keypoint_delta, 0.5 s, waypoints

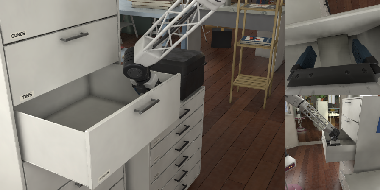R 27 552 1372, 31 81 50, 85 0 -53, 94. Camera 791, 0 38 92, 100 1 0

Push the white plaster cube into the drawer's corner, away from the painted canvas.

R460490522557506468484494504
